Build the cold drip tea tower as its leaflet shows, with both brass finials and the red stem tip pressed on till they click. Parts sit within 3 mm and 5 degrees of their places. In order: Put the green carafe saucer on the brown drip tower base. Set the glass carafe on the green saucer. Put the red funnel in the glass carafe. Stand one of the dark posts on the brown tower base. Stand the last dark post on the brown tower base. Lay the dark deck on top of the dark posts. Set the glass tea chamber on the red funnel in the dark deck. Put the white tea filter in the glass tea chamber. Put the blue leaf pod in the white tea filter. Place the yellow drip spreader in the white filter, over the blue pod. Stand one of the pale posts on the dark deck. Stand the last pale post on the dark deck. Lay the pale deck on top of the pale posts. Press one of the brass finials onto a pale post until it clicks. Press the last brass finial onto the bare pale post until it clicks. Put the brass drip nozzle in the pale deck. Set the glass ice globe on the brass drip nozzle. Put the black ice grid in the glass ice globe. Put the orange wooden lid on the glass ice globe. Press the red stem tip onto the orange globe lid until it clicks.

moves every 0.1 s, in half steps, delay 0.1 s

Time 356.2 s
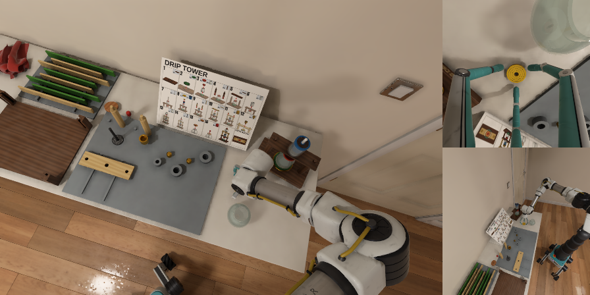C567 R547745307500600499400500507063t500461699i532518698m467519699e578606249

hold
hold
hold
Rt500503500i498499500m502499500
Rt500508500i493496500m507496500
Rt500512500i490494500m510494500
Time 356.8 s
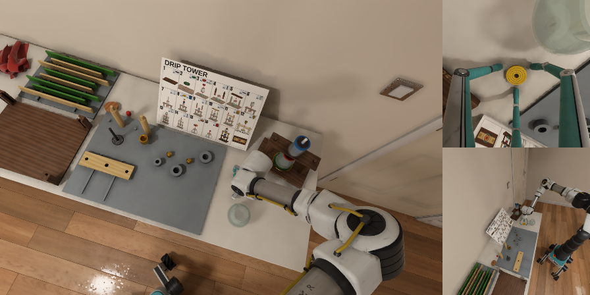C567 R547747307500600500400500507070t500459699i536521699m464521699e577606250

Rt500512500i490494500m510494500
Rt500510500i490494500m510494500
Rt500503499i496498499m504498499
Rt500507498i490494497m510495497
Rt500512496i484490494m516491495
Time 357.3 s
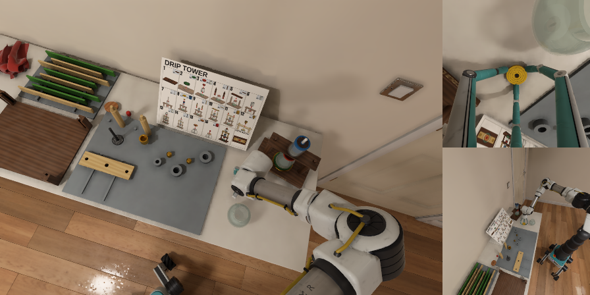C567 R547747307500600500400500507046t500472700i526515700m474515700e577606250

Rt500513496i483490494m517490495
Ri484491495
hold
Rt500511497i484490495
hold
hold
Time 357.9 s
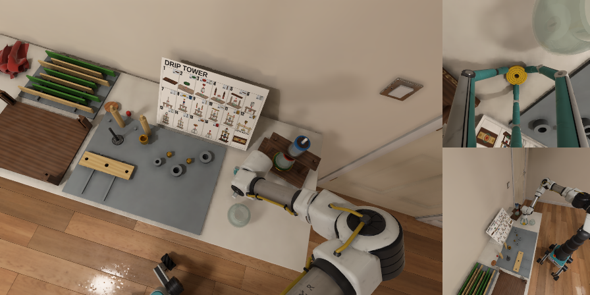C567 R547747307500600500400500507044t500473698i524514699m475514699e577606250

R499476497
R499454497
R499428497
R497414497
R499418497
R499432497
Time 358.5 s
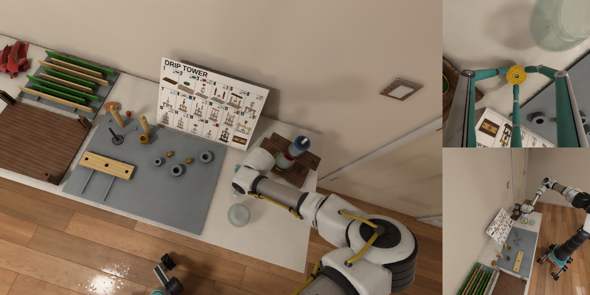C567 R547739307500600500400500507044t500473698i524514699m475514699e580604245

R499456497
R499476497
hold
hold
hold
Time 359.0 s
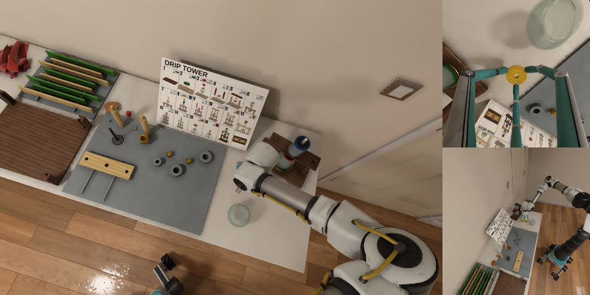C567 R547730307500600500400500507044t500473698i524514699m475514699e583602241

R511478504501504498500
R523458513500508500500
R541432522500512500500
R555412531502516501500e517496466
R564396534502520501500e518500462
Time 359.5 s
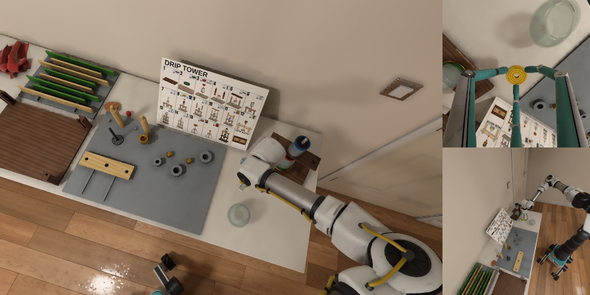C567 R551724309500600500401500511044t500473698i524514699m475514699e584601239

R569388538502522501500
R571384539499524502500
R570384541499524502500t500511498m518491495
R570382541499522502500
R570382541500522500500
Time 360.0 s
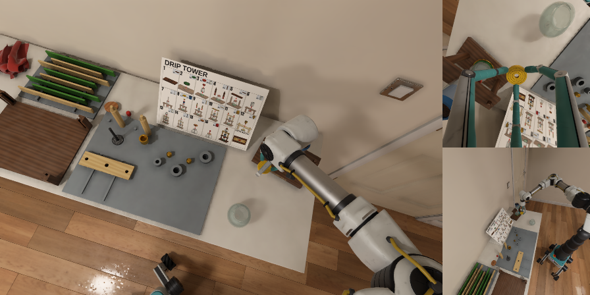C567 R564703317499600501403499526044t500473699i524514699m475514699e587600231

R571382539500522500500e496502511
R572386542500524500500
R577392546500524500500
R583406548500526500500
R588434550500528500500
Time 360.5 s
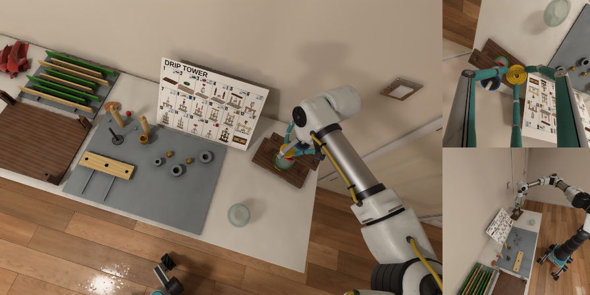C567 R579681326498600501408498540044t500473699i525514699m475515699e587599231

R588464550502530501500
R574492542502524501500
R553508530503518499500
R530510516501510498500
Ri484491495m517490494
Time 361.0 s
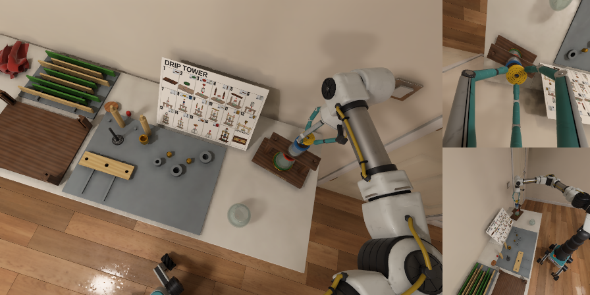C567 R594677335497600502416497555044t500473699i525514699m475515699e583600240

hold
hold
hold
R497502497
R496508499
R496512499499500497500i483492495m516490495
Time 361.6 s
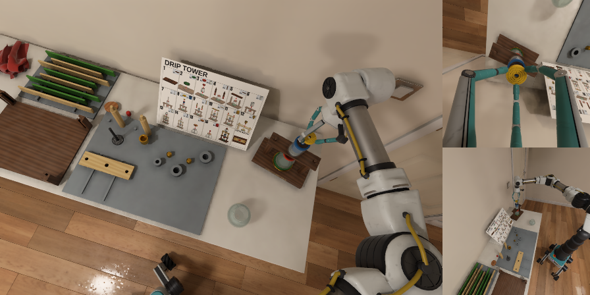C567 R595677335498600502417498556043t500473699i525513699m475514699e583600241

R494512498
R496514499
R496516499
R497522497
R497526497
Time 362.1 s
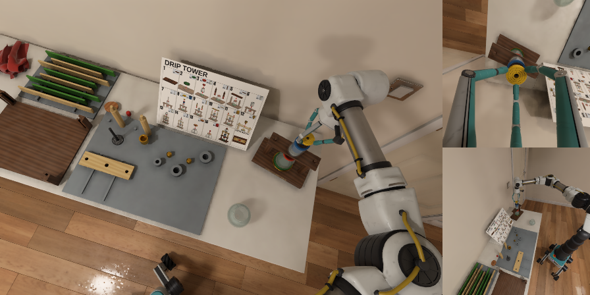C567 R595680335499600501417499556043t500473699i524514699m475514699e582600242

R497528497
R497528497
R499526497
R499522497
R499514497
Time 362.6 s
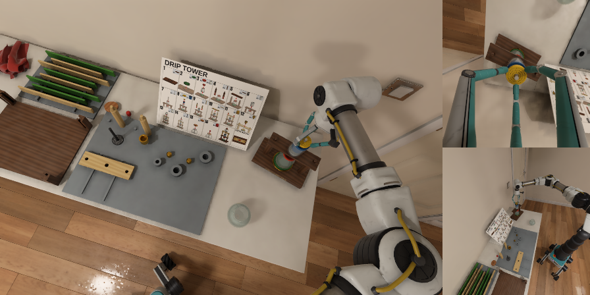C567 R595686335499600501417499556043t500473699i524514699m475514699e582600242

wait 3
Rt500509498i488493497m513493497
Rt500503499i496498499m504497499
Rt500499500i501500500m499500500
Rt500499500i501501500m499501500
Rt500498500i501501500m499501500
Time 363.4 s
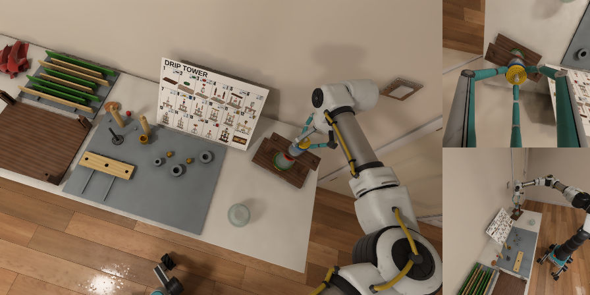C567 R595688335499600501417499556046t500472699i525515699m473514699e582600243

Rt500498500i502501500m499501500
R497498497t500494500i505503500m496503500
Rt500489500i510506500m491506500
hold
Rt500494501
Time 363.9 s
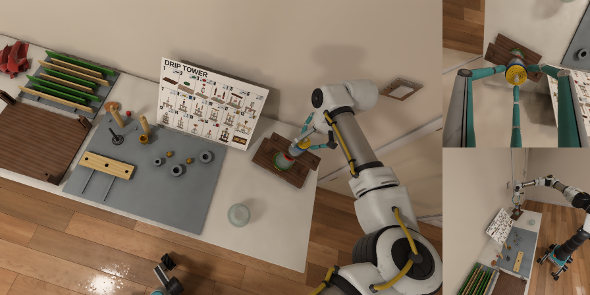C567 R595688335499600501417499556061t500464699i532518699m468518699e582601243

hold
hold
R499494497
R499478497
R499456497
R497434497e497504509
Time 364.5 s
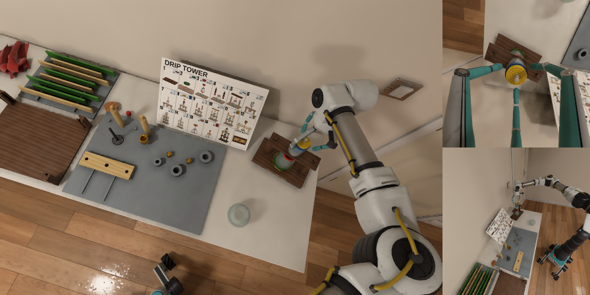C567 R595688336499600501417499556072t500457700i536521699m464521699e582600243

R498420495e497504509
R497424497
R498438495
R497460497
hold
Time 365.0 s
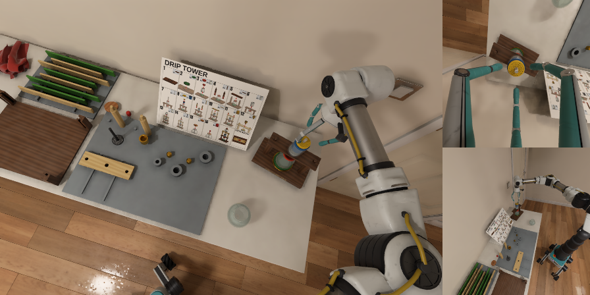C567 R595675336499600501417499556072t500457700i536521699m464521699e583600241

R499490497
hold
hold
hold
B501500500
B509498500
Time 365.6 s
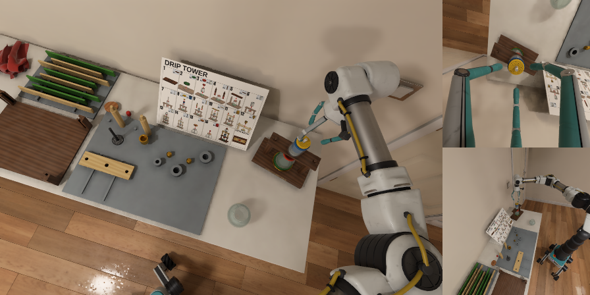C567 R595673335499600501417499556072t500457700i536521699m464521699e582600241

B523496500
B539493500
R491502507498500499500 B550491500
B554490501
B551491501
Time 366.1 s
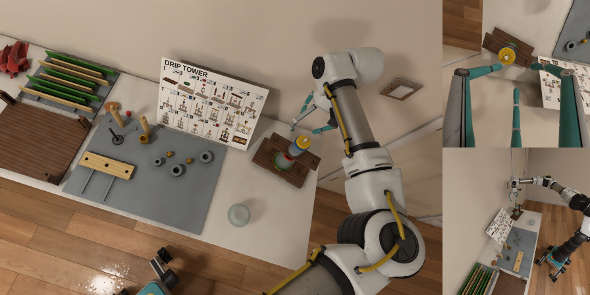C567 R585673350499600501417499556072t500457700i536521699m464521699e571600259

B541493501
B526496500
hold
hold
hold
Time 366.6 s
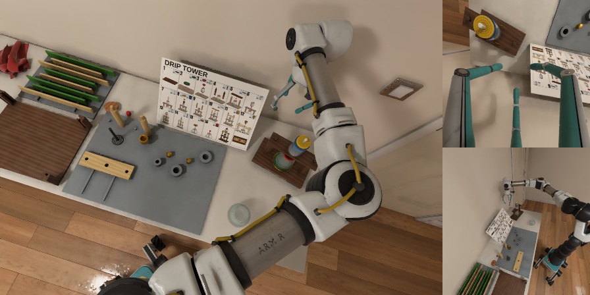C567 R576673364500600500417499556072t500457700i536521699m464521699e564600269

hold
hold
hold
R501498496
hold
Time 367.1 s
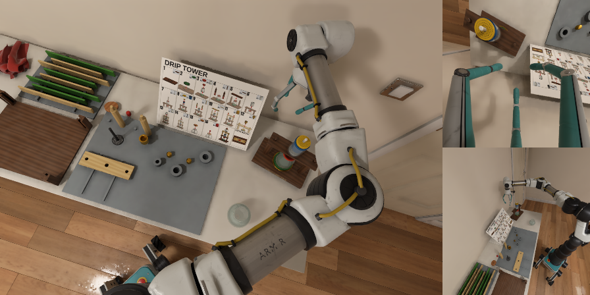C567 R576673362499600501417499555072t500457700i536521699m464521699e564600268

hold
R472502496500492500500
R444508496500484500500
R405516497500472500500
R377522499500462500500
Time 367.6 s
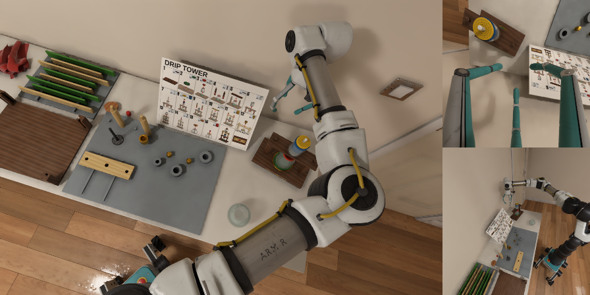C567 R574673362499600501415499553072t500457700i536521699m464521699e564600268

R358526498500456500500
R349528499500454500500
R345530498500452500500
R343530497500452500500
R343530497500452500500
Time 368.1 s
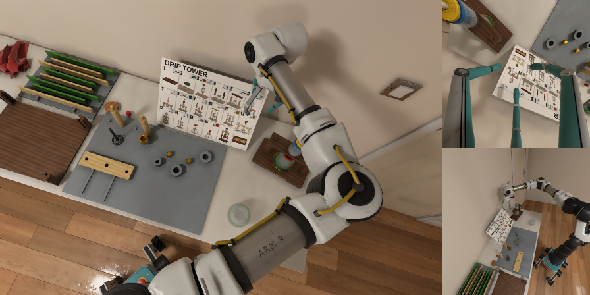C567 R548679363500600501404500528072t500457700i536521699m464521699e563600270

R343528497499452502500
R343530497499452502500
R343530497499452502500
R345530498500452500500
R345528498500452500500
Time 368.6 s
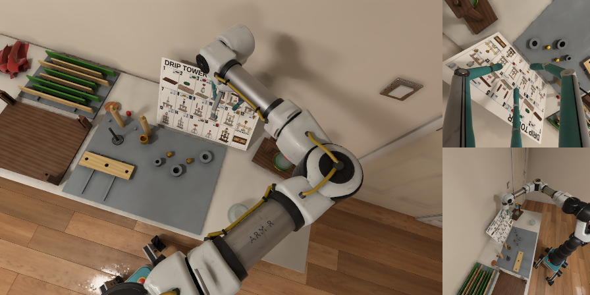C567 R518685363500600500400500496072t500457700i536521699m464521699e557601279

R345528498500452500500
R343528497500452500500
R343530497500452500500
R345528498502452501500
R346530496501452503500
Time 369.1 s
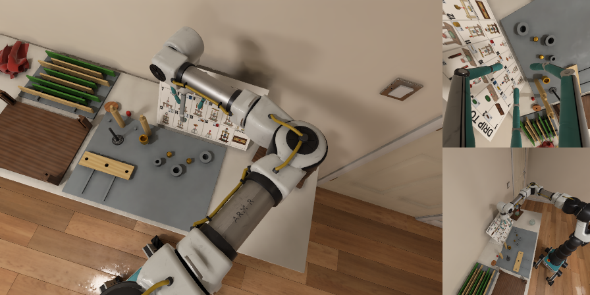C567 R488691363500600500407500464072t500457700i536521699m464521699e546606292

R348528497501452503500e412526565
R352528496500454500500e407522561
R360524497500456500500
R384520495500464500500
R414514496502474501500
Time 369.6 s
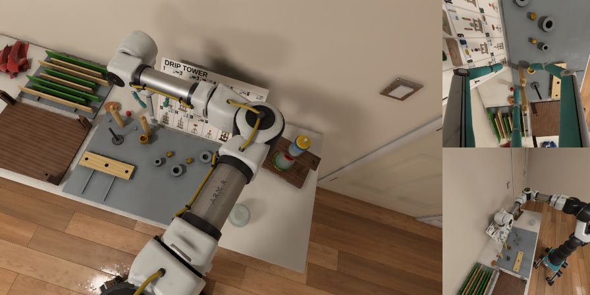C567 R459697363500600500422500437072t500457700i536521699m464521699e529611305

R448508496502484501500
R474502497
hold
hold
hold
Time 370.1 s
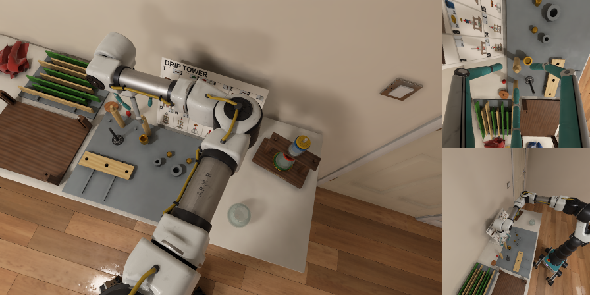C567 R447700363500600500431500428072t500457700i536521699m464521699e521613309

hold
R500520496t500503500i498499501m502499501
R500544496t500509500i493496501m507496501
R500568496t500512499i490494500m510494500
R501576496t500505499i495497499m505497499
R501568496t500501500i499499500m501499500
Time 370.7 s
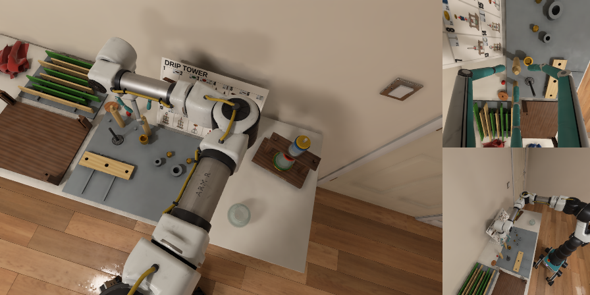C567 R447705363500600500431500428056t500467699i530517700m470517700e520614309

R501554496t500501500i498499500m502499500
R500532496t500507499i491495498m509495498
Rt500501500i499499500m501499500
Rt500503500i496498500m504498500
Rt500498501i503502501m497502501
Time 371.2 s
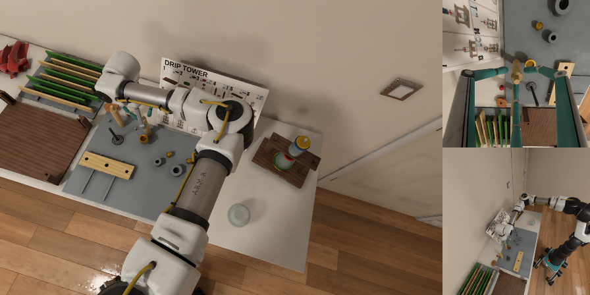C567 R447715363500600500431500428041t500472699i523513698m477513698e518617309

R501498496
hold
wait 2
Rt500506500i496497500m504497500
Rt500511500i491494500m509495500
Rt500512500i490494500m510494500
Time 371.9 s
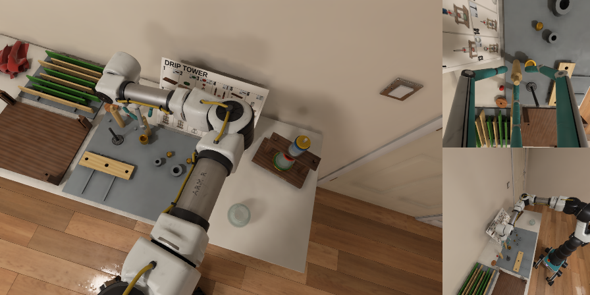C567 R447716363500600500431500428044t500472700i525514699m475514699e518617309

Rt500512500i490494500m510494500
Rt500502499i498499499m502499499
Rt500506497i492496497m508495497
Rt500511495i486492494m515492494
Rt500513496i484491494m517490494
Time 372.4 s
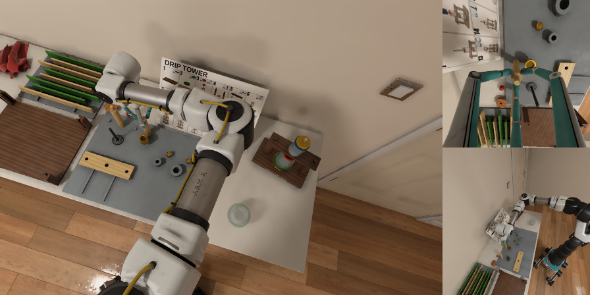C567 R447716363500600500431500428023t500483699i516509699m484509699e518617309

Ri484491494
Rt500511497
Ri483491494
hold
hold
R499474497
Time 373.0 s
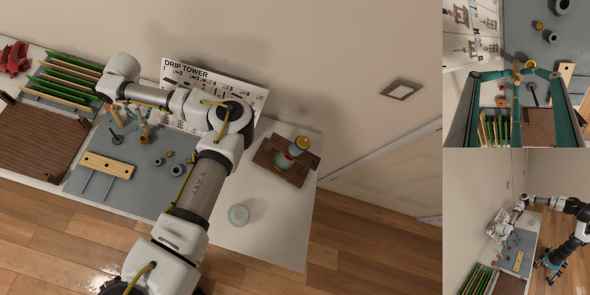C567 R447716363500600500431500428021t500485699i515508699m485509699e518617309

R499450497
R499424497
R500410496
R500414496
R501430496
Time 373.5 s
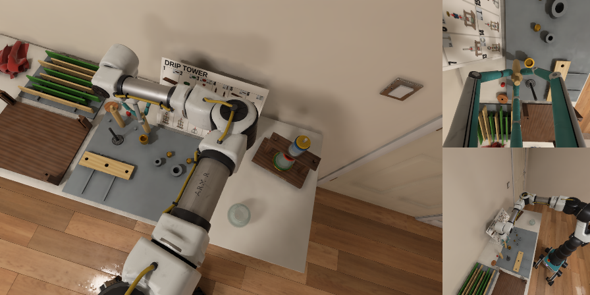C567 R447707363500600500431500428021t500485699i515508699m485509699e520615309

R501454498
hold
hold
hold
hold
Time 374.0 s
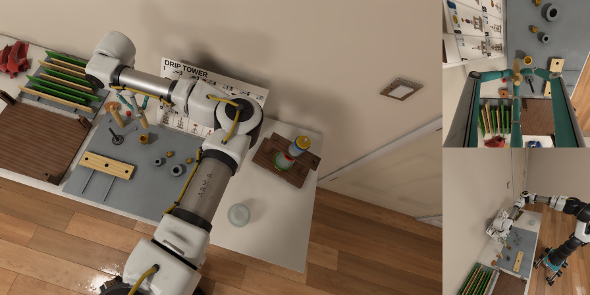C567 R447698363500600500431500428021t500485699i515508699m485509699e521613308

R522488491500502500500
R548478486500504500500
R583466477500508500500
R609458472500510500500i483492494m517492494
R625452468500512500500
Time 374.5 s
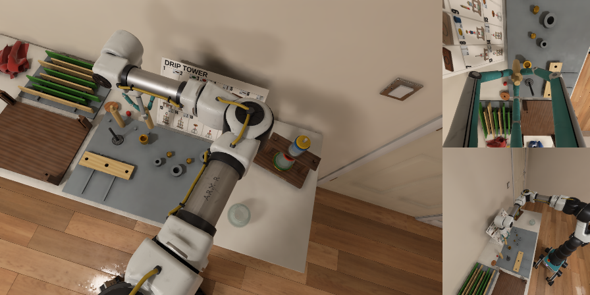C567 R455695361500600500429500430021t500485699i515508699m485509699e526612306

R632448466500512500500
R637446465498512499500
R637446465497512501500
R637446465497512501500
R637446463500512500500e580478417
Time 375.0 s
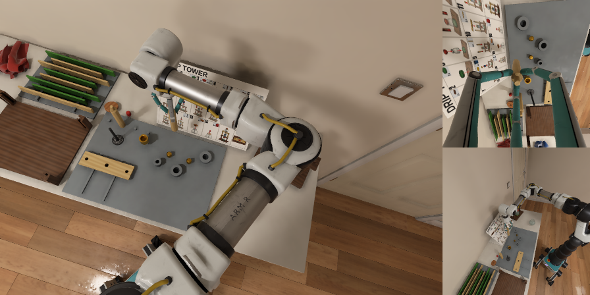C567 R481686356499600500423499436021t500485699i515509699m485509699e545606293

R637446463500512500500e575484413
R637446463500512500500
R637448465498512499500
R637448465498512499500
R637446465498514499500
